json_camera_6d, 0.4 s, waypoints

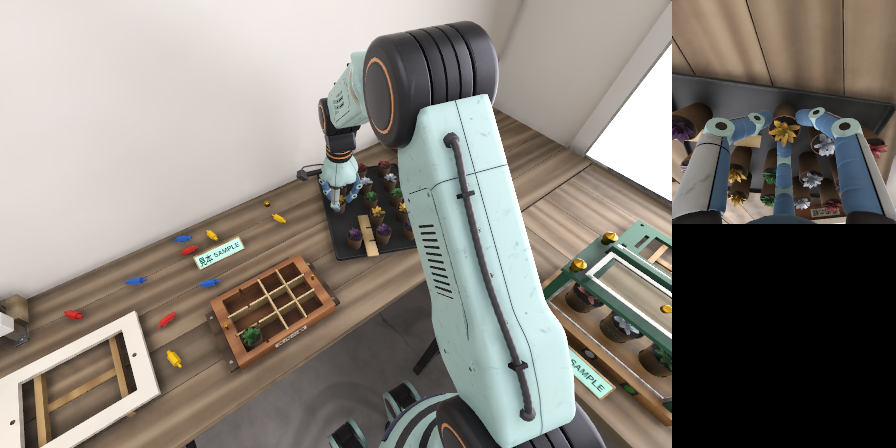R 7 -62 834, 0 63 78, 19 -76 62, 32, tips 0 -23 147, 21 12 147, -21 13 146. Base. Camera 657, 0 -63 -78
{"arm": {"position": [0.007, -0.062, 0.834], "rotation": [-0.983, -0.144, 0.116, 0.185, -0.764, 0.618], "gripper": 0.032, "thumb": [0.000, -0.023, 0.147], "index": [0.021, 0.012, 0.147], "middle": [-0.021, 0.013, 0.146]}, "base": [0.000, 0.000, 0.000]}

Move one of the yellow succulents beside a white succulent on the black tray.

{"arm": {"position": [0.007, -0.061, 0.835], "rotation": [-0.983, -0.145, 0.116, 0.185, -0.765, 0.617], "gripper": 0.032, "thumb": [0.000, -0.024, 0.147], "index": [0.022, 0.013, 0.147], "middle": [-0.023, 0.014, 0.146]}, "base": [0.000, 0.000, 0.000]}
